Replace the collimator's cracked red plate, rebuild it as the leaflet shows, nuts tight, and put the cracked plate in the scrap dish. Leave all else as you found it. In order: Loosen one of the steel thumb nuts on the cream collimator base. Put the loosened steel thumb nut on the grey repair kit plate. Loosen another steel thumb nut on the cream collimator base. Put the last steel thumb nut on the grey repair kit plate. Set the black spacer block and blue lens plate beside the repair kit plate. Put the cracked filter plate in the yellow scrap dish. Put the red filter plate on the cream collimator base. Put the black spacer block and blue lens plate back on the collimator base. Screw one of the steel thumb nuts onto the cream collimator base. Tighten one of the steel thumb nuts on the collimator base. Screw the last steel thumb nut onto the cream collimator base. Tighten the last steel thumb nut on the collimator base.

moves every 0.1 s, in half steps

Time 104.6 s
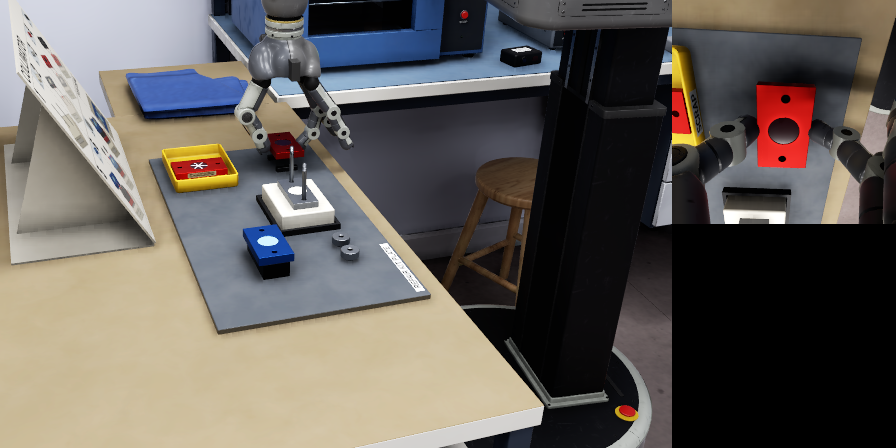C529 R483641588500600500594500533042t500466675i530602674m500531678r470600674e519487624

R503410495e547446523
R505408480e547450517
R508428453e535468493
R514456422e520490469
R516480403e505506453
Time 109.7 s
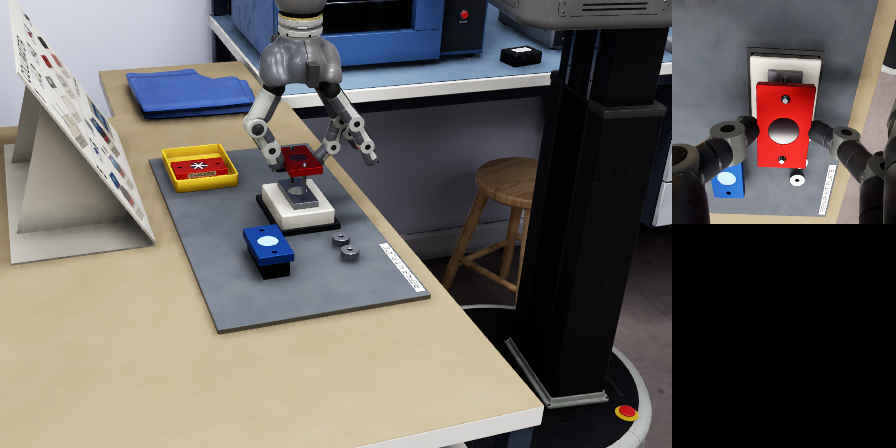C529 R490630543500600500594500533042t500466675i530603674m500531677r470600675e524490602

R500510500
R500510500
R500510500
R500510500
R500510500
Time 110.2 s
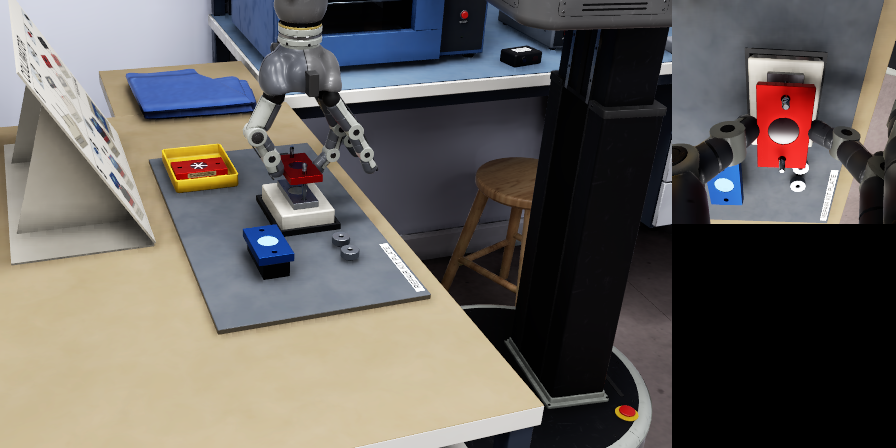C529 R490633543500600500594500533042t500466675i530603674m500531677r470600675e523491601

R500510500
R500510500
R500510500
R500510500
R500510500
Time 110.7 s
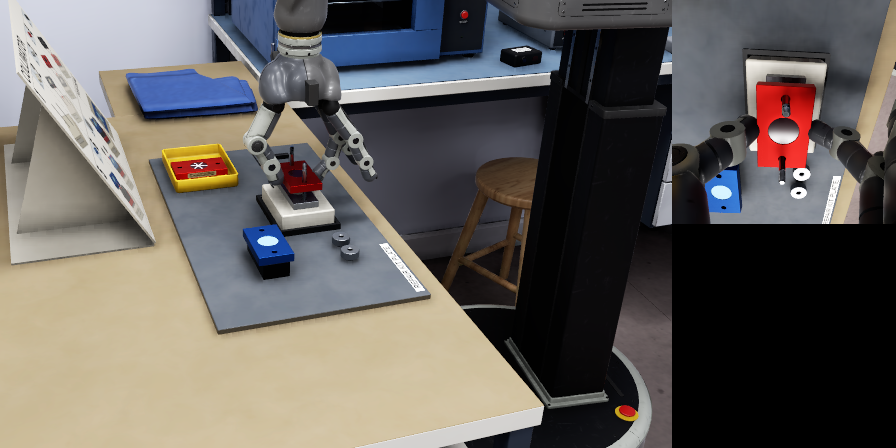C529 R490637543500600500594500533042t500466675i530603674m500531677r470600675e522493600

R500510500
R500510500
R502510501
R502510501
R500510500
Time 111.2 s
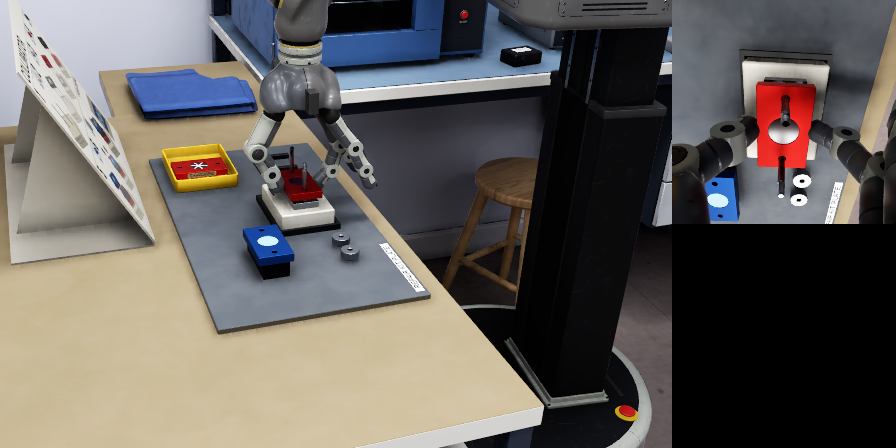C529 R491640543500600500594500533042t500466675i530603674m500531677r470600675e521495599

R500508500
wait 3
Rt500513497i500504497m500480495
Rt500504499i500502499m500493499
Rt500499500i500501500m500501500
Rt500498500m500502500
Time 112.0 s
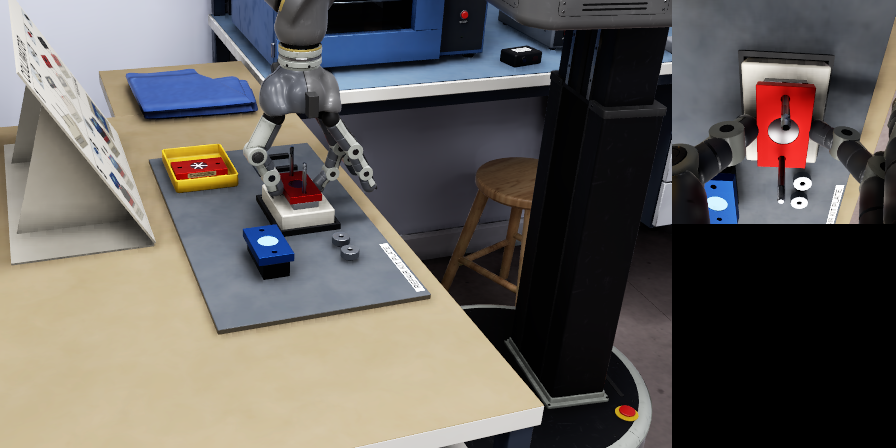C529 R491641543500600500594500533044t500465676i530602674m500532678r470600675e521496599

Rt500497500m500503500
Rt500496500i500499500m500504500
Rt500492500i500511493m500508500r500512493
Ri500514491r500515491
Rt500495500i500513491r500514491
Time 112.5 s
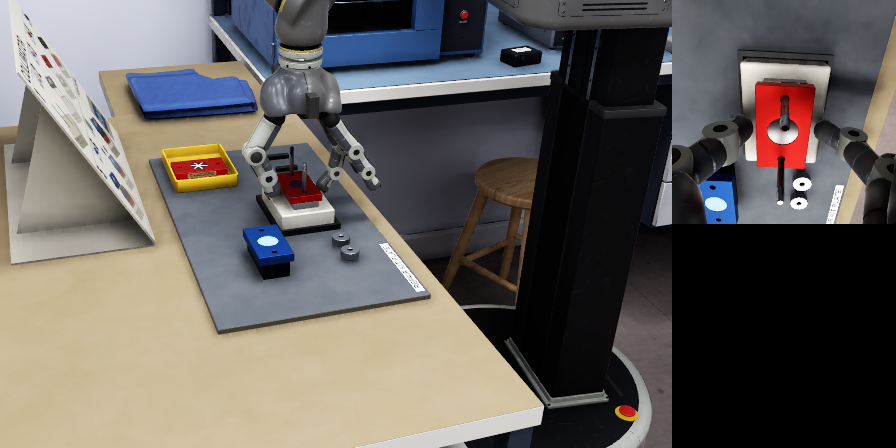C529 R491641543500600500594500533058t500458676i530610669m500539678r470609670e521496599

Ri500508494r500509493
Ri500508493r500506495
Ri500509493
Ri500505495r500506495
hold
Ri500505496
R500498500i500503497r500505496
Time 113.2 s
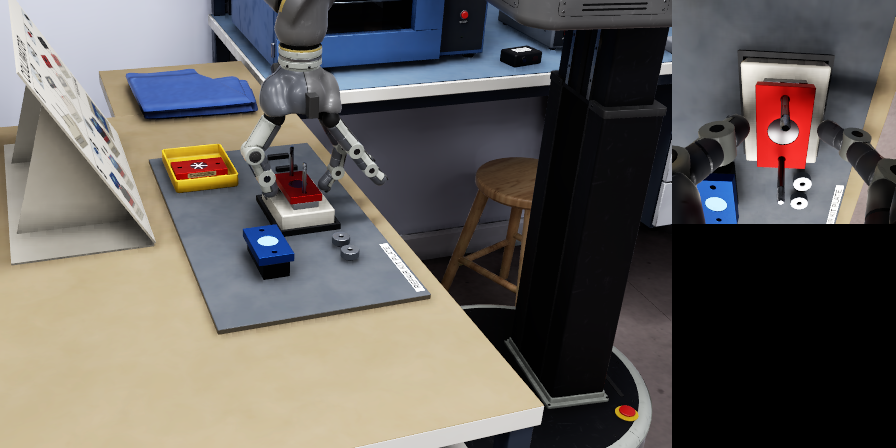C529 R491641543500600500594500533061t500456676i530619662m500541678r470616665e521496599

R500486500i500503497r500505496
R500474500i500505496r500505496
R499468502i500503497r500505496
R499466502i500503497r500505495
R500466500i500505496r500504496
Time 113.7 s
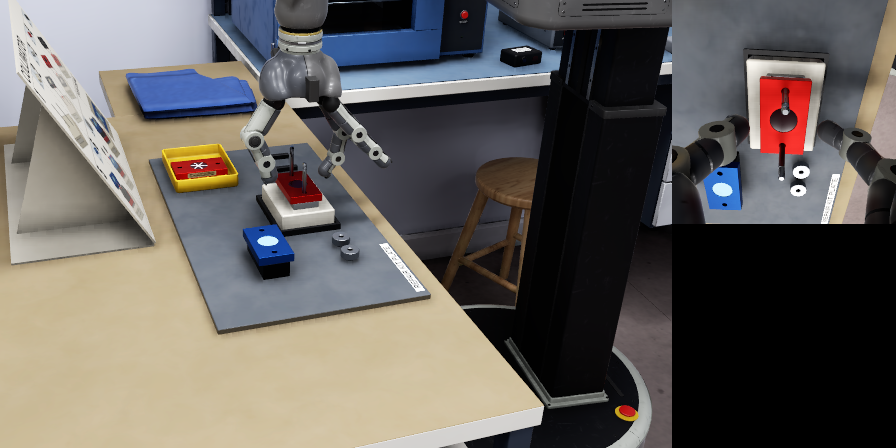C529 R490634543500600499594500533061t500456676i530619662m500541678r470621660e523492601

R501464498500504500500i500503497r500504496
R499460493501524498500i500503497
R495454479501548498500t500496500i500505496m500505500
R488462452500566500500t500487500i500505496m500513500
R484474425500578500500t500482500i500505496m500518500
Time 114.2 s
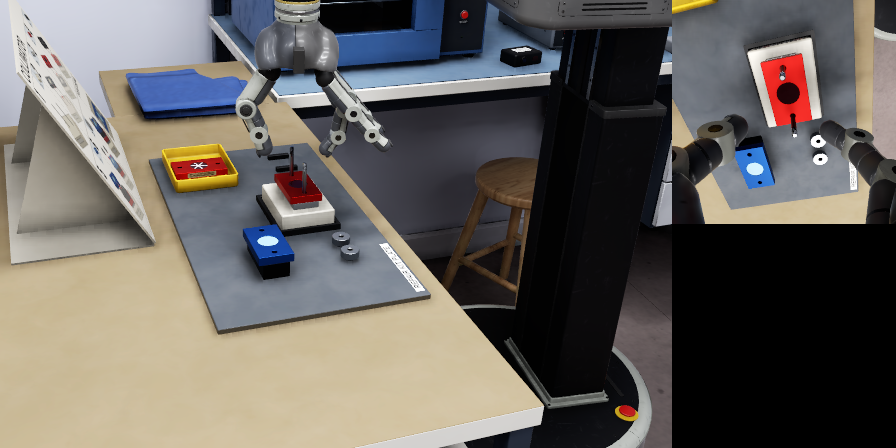C529 R489623537500600499600500501069t500453676i530620661m500545678r470621660e528487600

R480488405501580498500i500505496r500505496
R478498400503580499500
R478508404502582501500
R481518412499582502500i500502498r500501499
R486538437499578502500
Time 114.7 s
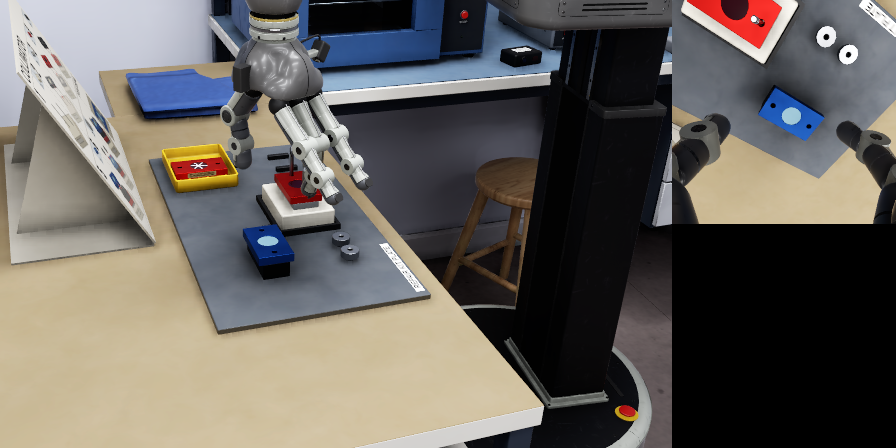C529 R483623512501600500571499429097t500439676i530623659m500559678r470625656e531501580

R492554462499572502500
R495552482499552502500
R497536496499532502500i500503497
R498518504497514501500
R498506504497504501500
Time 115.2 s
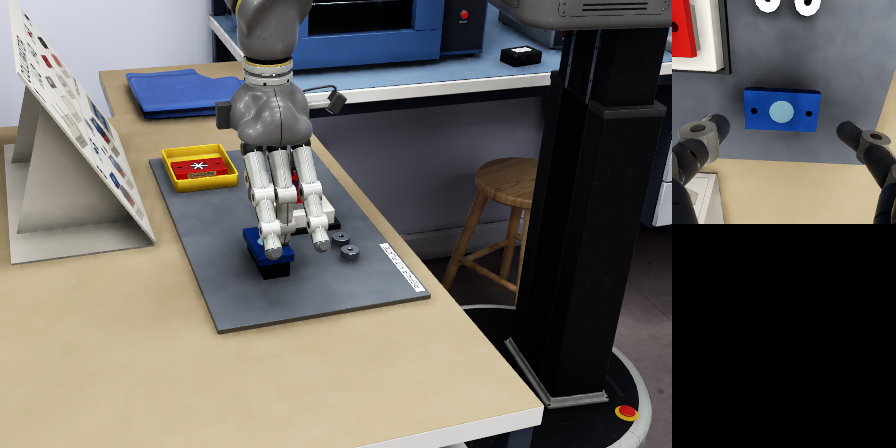C529 R482634506501600500534500406098t500438676i530623659m500560678r470625656e531511572

hold
hold
R500514500
R500528500
R500536500
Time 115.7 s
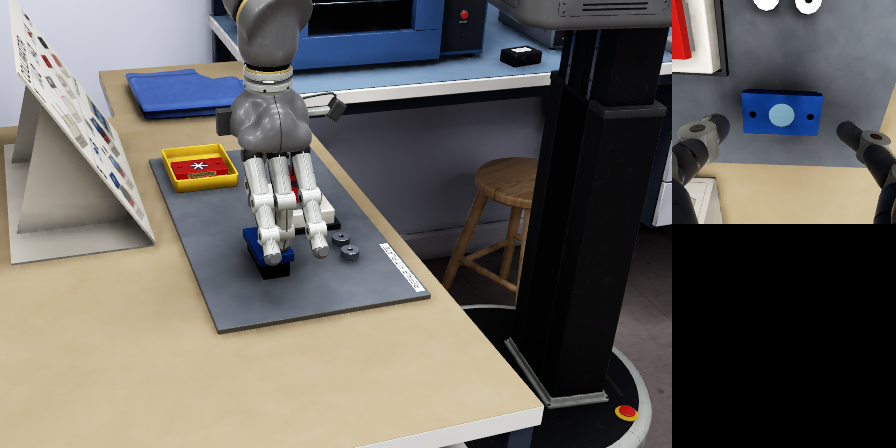C529 R482637506500600500533499406098t500438676i530622659m500560678r470625656e531513572

R500536500
R500534500
R500530500
R499524502
R499516502
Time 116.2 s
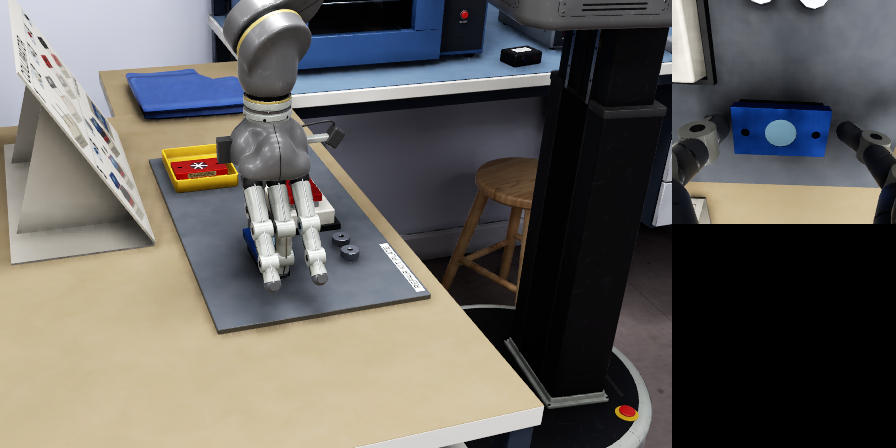C529 R482646506500600500533500406098t500438676i530622659m500560678r470625656e529519570

R500508500
R500502500
hold
Rt500504500i500502498m500495500
Rt500512500m500487500
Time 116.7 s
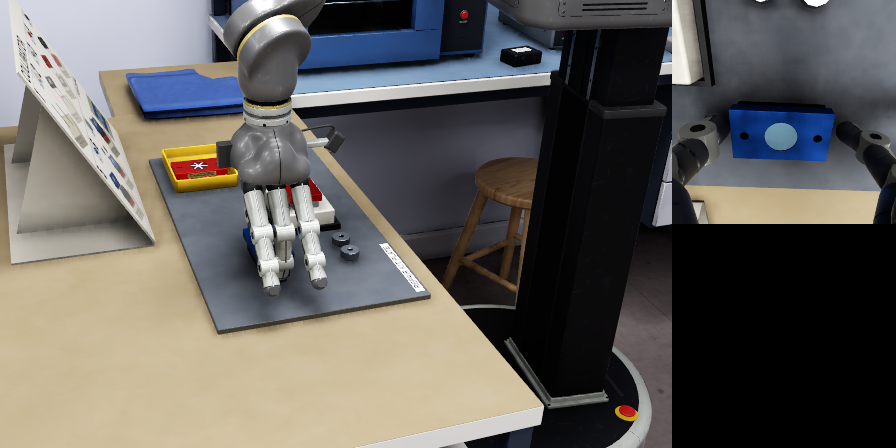C529 R482647506500600499534499406095t500439676i530622659m500558678r470625656e529519570

hold
Rm500488500
Rt500495500m500499500
Rt500500501i500502498m500491499r500497503
Rt500507500i500498502m500482498r500493506
Rt500514499i500494505m500475496r500493506
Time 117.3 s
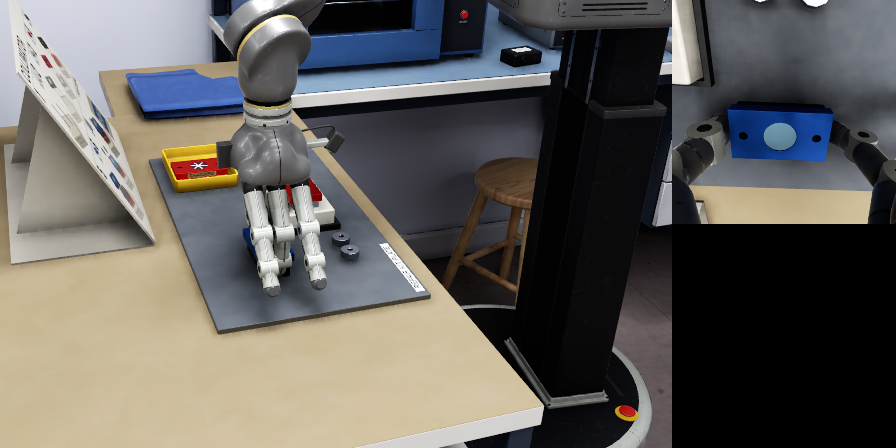C529 R482647506500600500534499406079t500444676i530620661m500546678r470621660e529519570

Ri500492506r500492506
Rt500518498i500491506m500475495r500492506
Ri500493505r500492506
Ri500492505r500492505
Ri500492505r500492505
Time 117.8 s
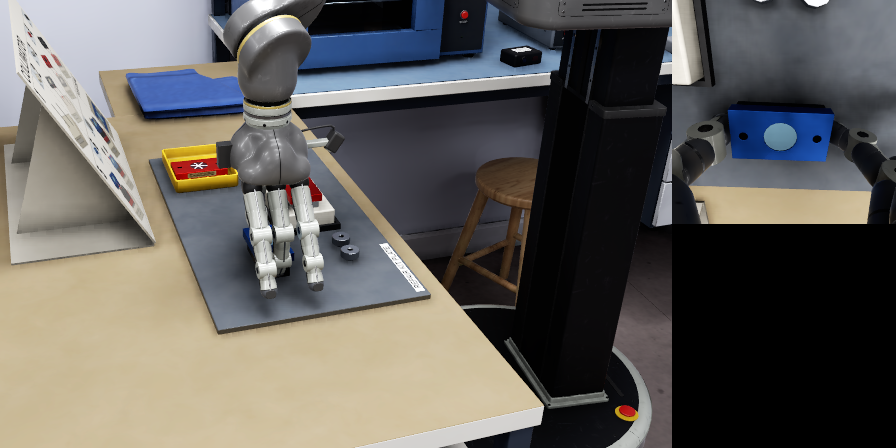C529 R482647506500600499534499406078t500445676i530608670m500546678r470609669e529519570

R500496500m500474495r500492505
R500482500i500494503r500492505
R500462500i500495502r500492504e513474502
R502436501
R502412501i500495502r500496502
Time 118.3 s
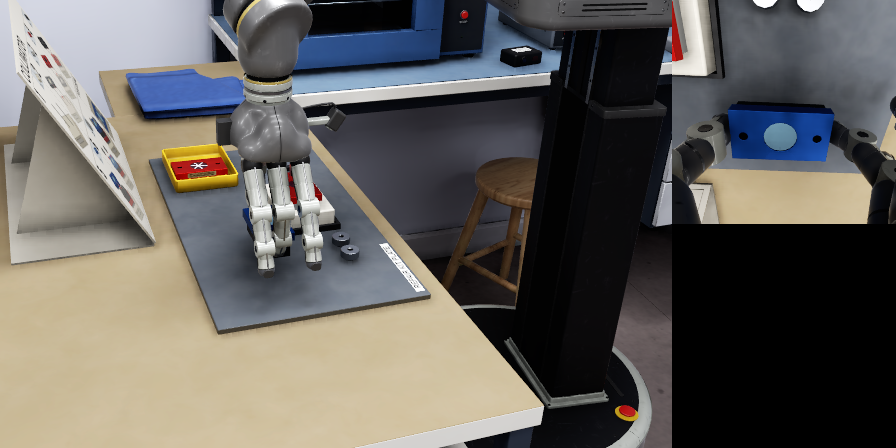C529 R482637506500600499534499406078t500445676i530599674m500546678r470598675e531514571

R501398507i500495502r500496502
R505398522
R512422553
R519452583
R522480600
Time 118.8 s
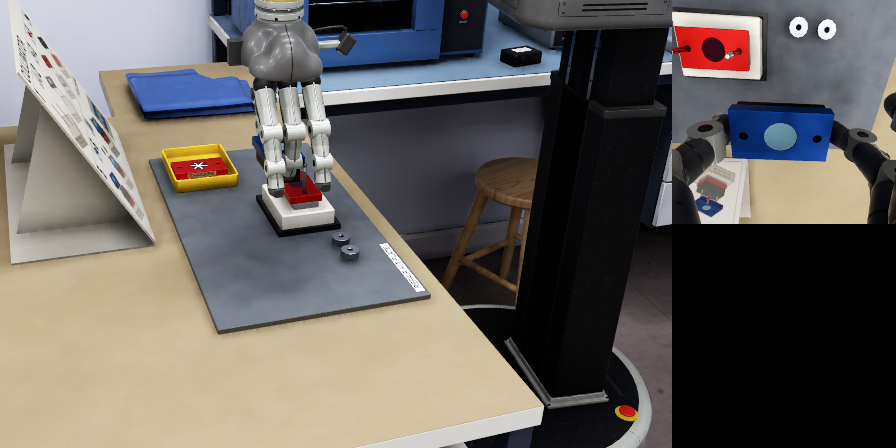C529 R485617520500600499534499406077t500445676i530595676m500546678r470595676e536493582

R523494603
R523504598
R520508586
R514516558
R507520530
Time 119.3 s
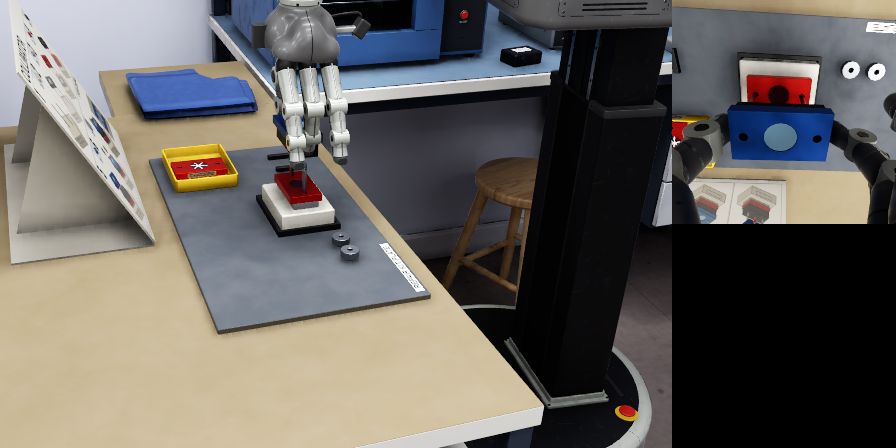C529 R490620542500600499534499406078t500445676i530595676m500546678r470595676e538482594

R504514511
R501504503
hold
hold
hold
R500502500
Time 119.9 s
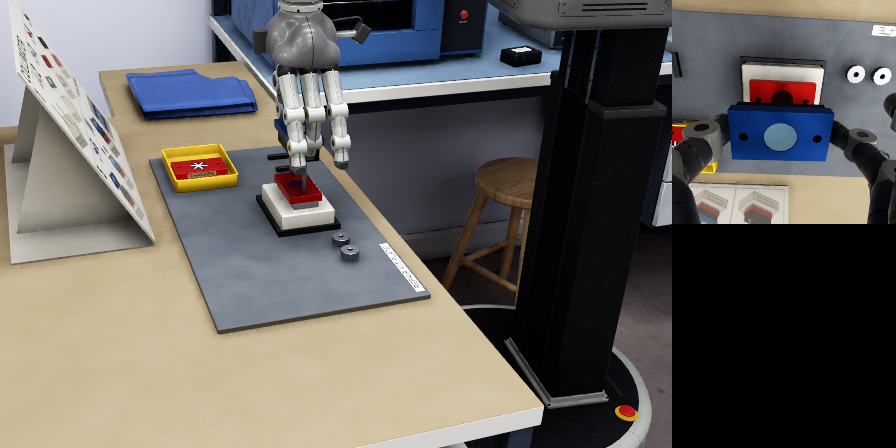C529 R490622542500600499534499406078t500445676i530595676m500546678r470595676e537482594

R500508500
R500510500
R500508500
R500508500
R500508500
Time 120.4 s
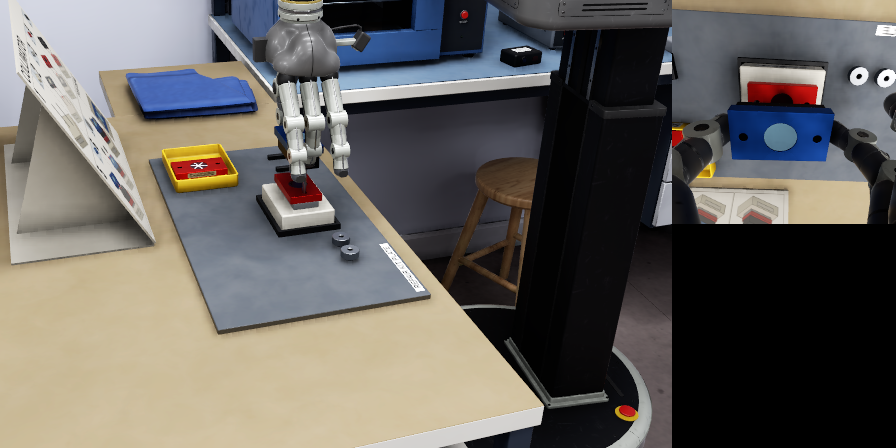C529 R490625542500600499534499406078t500445676i530595676m500546678r470595676e536484593

R500508500
R500510500
R500510500
R500508500
R500508500
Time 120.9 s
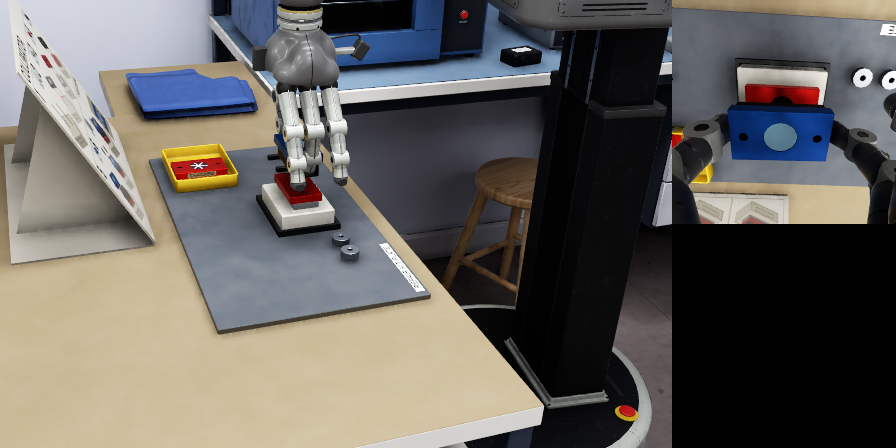C529 R490628542500600499534499406078t500445676i530595676m500546678r470595676e535486592

R500508500
R500508500
R500508500
R499510502
R499510502
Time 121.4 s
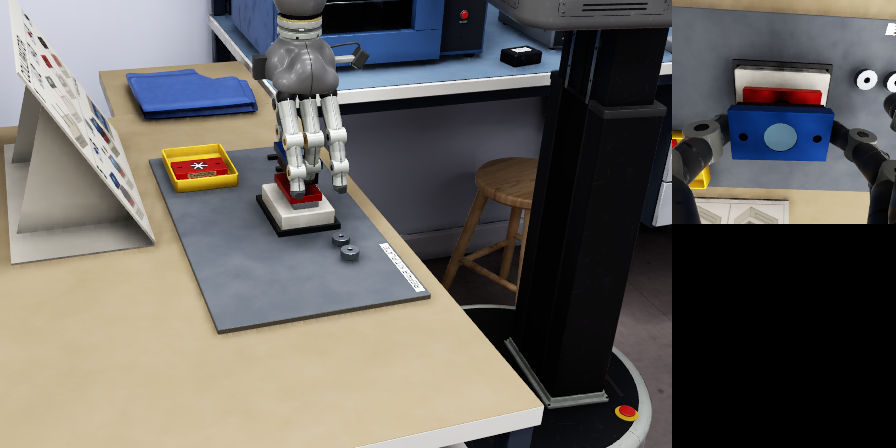C529 R490631542500600499534499406078t500445676i530595676m500546678r470595676e534487591

R500508500
R500508500
R500508500
R500510500
R500510500
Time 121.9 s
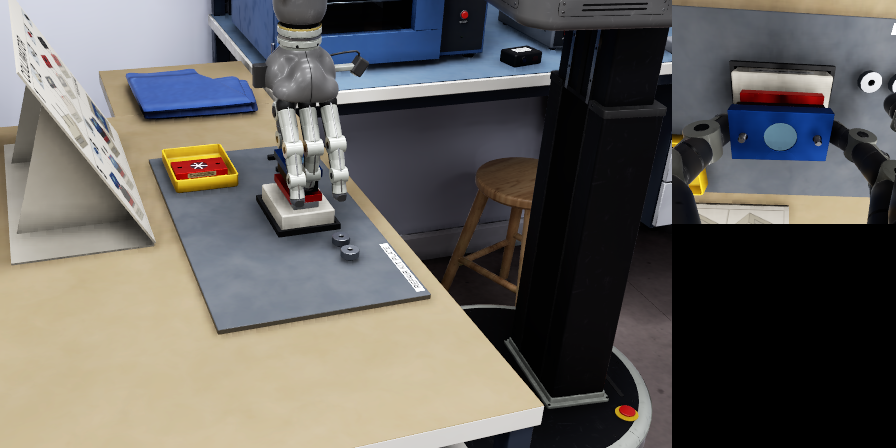C529 R490634542500600500533499406077t500445676i530595676m500546678r470595676e533489590

R500508500
R502504501
hold
hold
R499502502t500513499m500480497
Rt500504500m500493500
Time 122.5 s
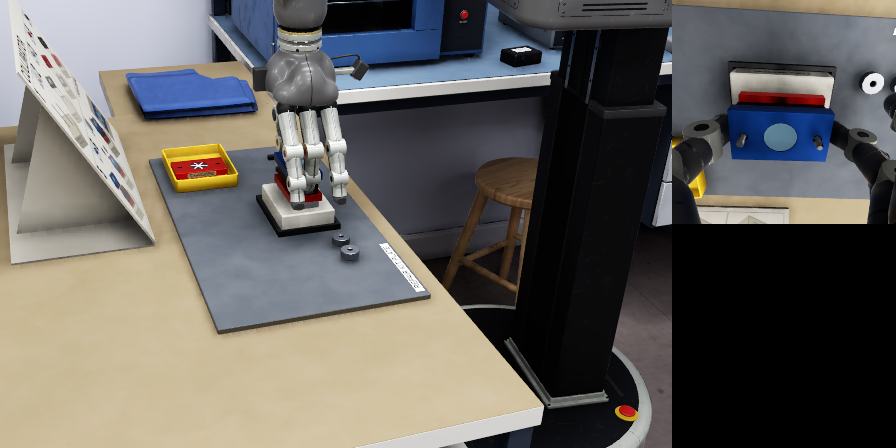C529 R490635542500600499533499406078t500445676i530595676m500546678r470595676e532490590

Rt500499500m500501500
Rt500498500m500502500
Rt500497500m500503500
Rt500496501m500503500
hold
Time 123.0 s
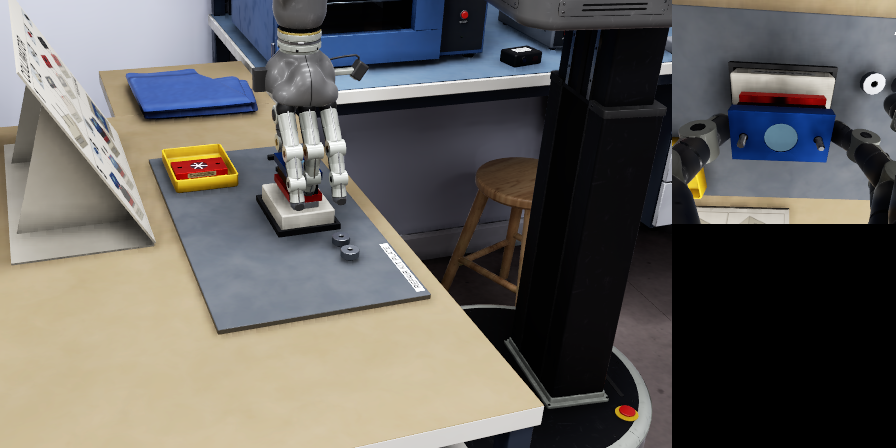C529 R490635542500600499534499406084t500442676i530595676m500550678r470595676e532490590

Rt500498500i500504498m500503500r500504498
Rt500496500i500515492m500511500r500516491
Rt500496499i500517491r500519489
Ri500520487r500519488
Rt500499499i500517488r500515489
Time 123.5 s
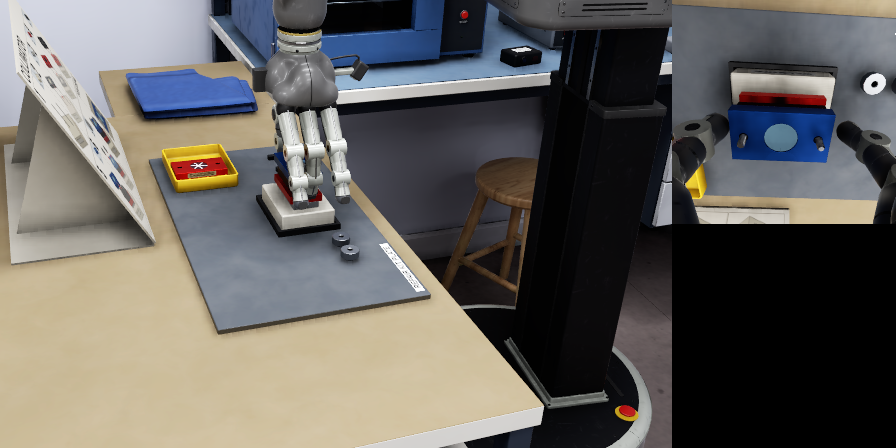C529 R490635542500600499534499406100t500437676i530611667m500560678r470613667e532490590

Rr500511491
Rt500501500i500508494r500507494
R500496500r500504496
R500486500
R500476500
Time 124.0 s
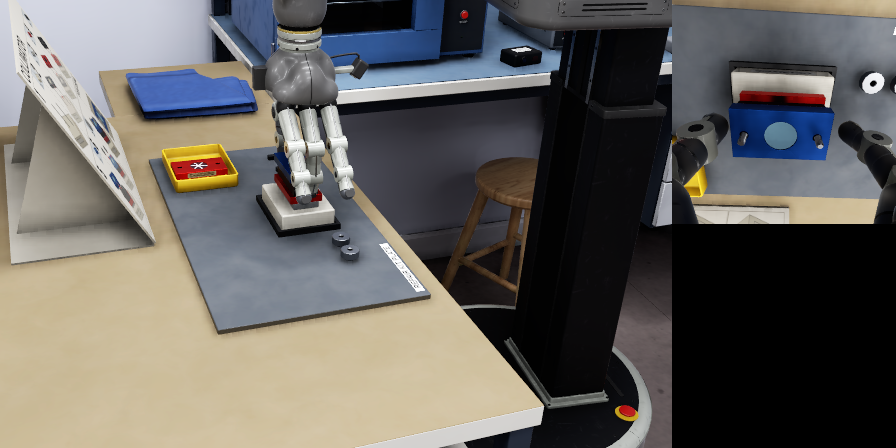C529 R490634542500600499533499406101t500437676i530625657m500561678r470624657e533489590

R500470500
R500468500500498500500t500499500r500501500
R504462496500484500500
R511458487500466500500t500504500m500495500
R528460467500450500500t500512500m500487500e518484500
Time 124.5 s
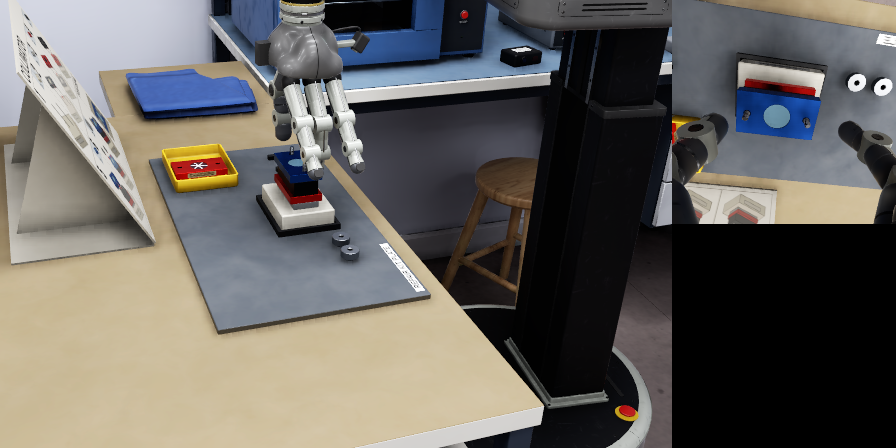C529 R491624541500600499546499411100t500437676i530625657m500561678r470625656e536484594

R544470443502442501500
R554488426502438501500m500488500
R557510425500436500500t500505500m500488500
R544542442500432500500t500504500m500488500
R531566460500430500500t500510500m500488500
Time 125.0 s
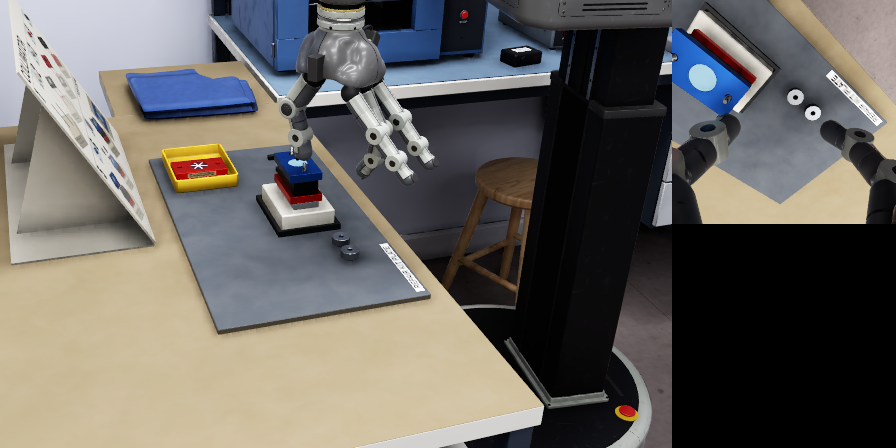C529 R504624523500600500589500454070t500448676i530625657m500542678r470625657e538487587

R517576479498438499500t500511500m500488500
R504570493498452499500t500512500m500495500
R499552502498468499500t500512500m500495500
R500532500497482501500t500504500m500499500
R500516500499492502500t500503499i500499501m500492499r500499501
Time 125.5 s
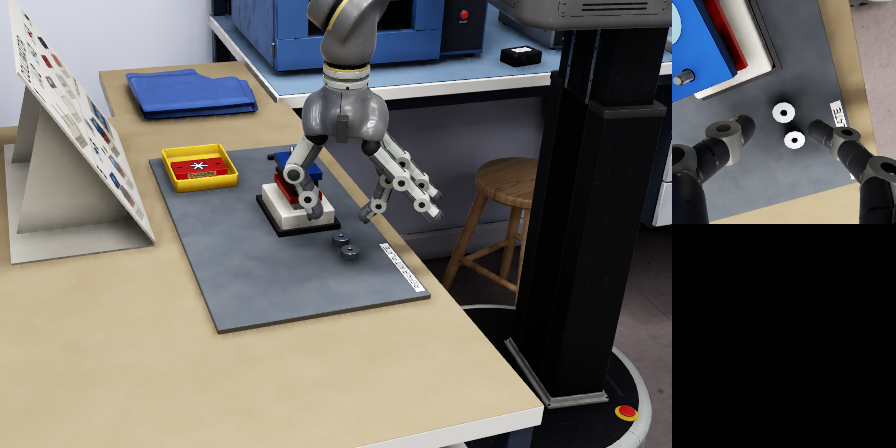C529 R506640521501600500600499493045t500463676i530625657m500532678r470625657e531498583

Rt500504500i500500499m500497500r500499500
R501500503500500500500t500505500
Rt500505500i500501499r500501499
R500502500t500502499m500497499r500503497
R501512498t500502500m500501500
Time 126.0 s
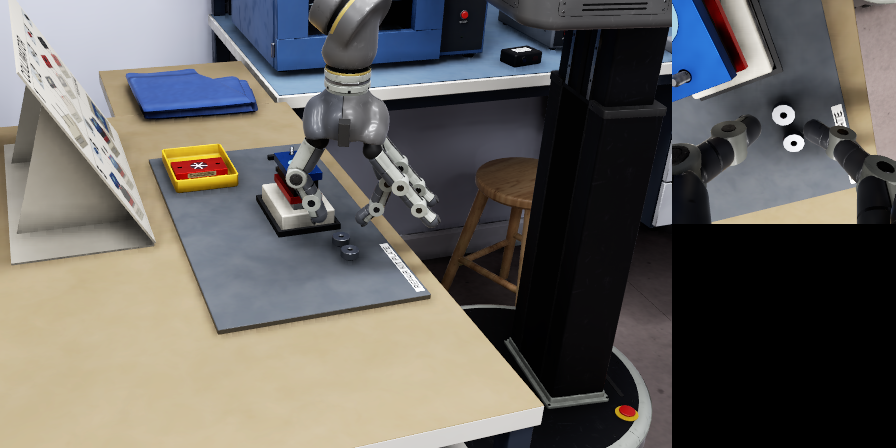C529 R507641521500600500600500494037t500467676i530622660m500528678r470621660e531498582

R503524499i500504496r500505496
R502528501i500503497
R500526500
R500522500r500501499
R499516502i500504496
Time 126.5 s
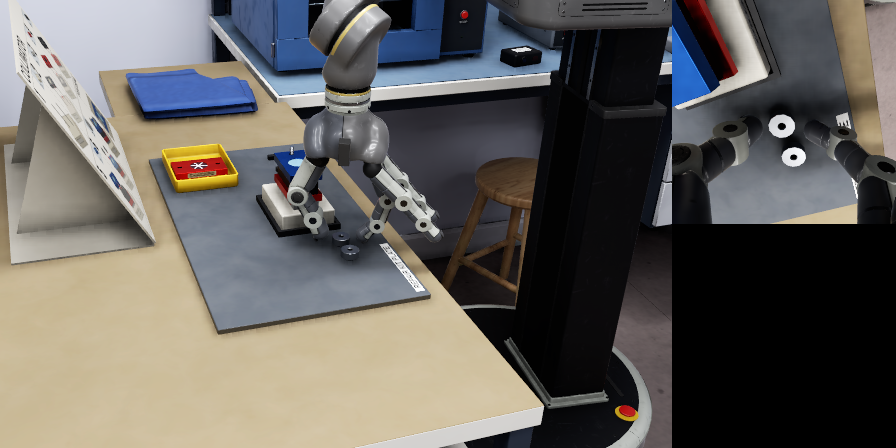C529 R507648521501600500600499494037t500468676i530622659m500529678r470625656e529503580

R499506502
hold
R500500500
Rt500504500i500502498m500497500
Rt500511500m500489500
Rt500503499m500496499r500499501
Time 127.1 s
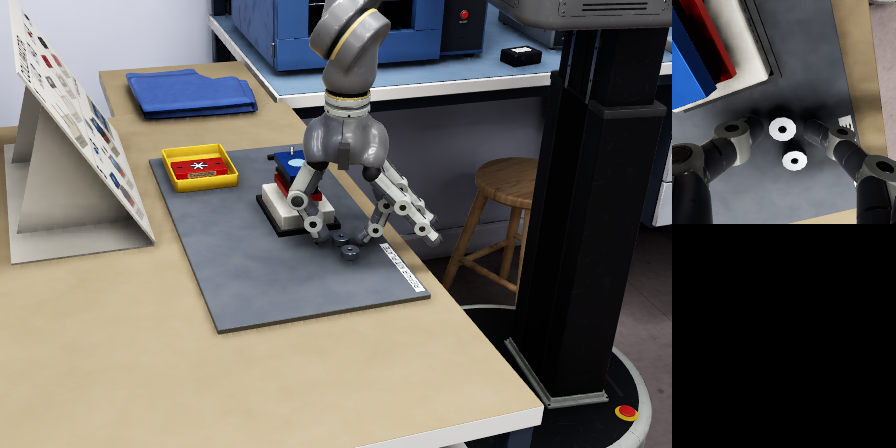C529 R507649521500600500600500494031t500471676i530622660m500526678r470625657e529504580

Rt500506499i500499501m500492498r500495505
Rt500508497i500495504m500489496r500493506
Ri500492506m500489497r500492507
Ri500491507r500490508
Ri500492506r500493505
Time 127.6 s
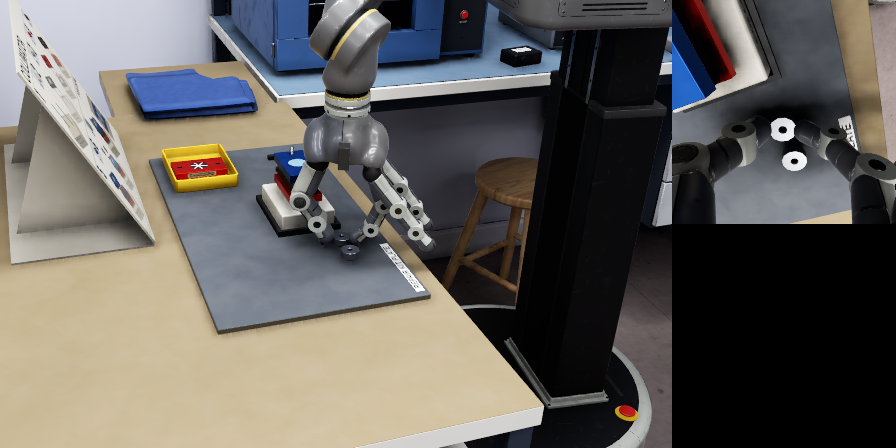C529 R507649521500600500600500494019t500476675i530614666m500519676r470615665e529504580

Ri500492505r500494504
Ri500496503r500496503
Ri500498501r500496503
Ri500497502r500495503
Ri500499500r500499501
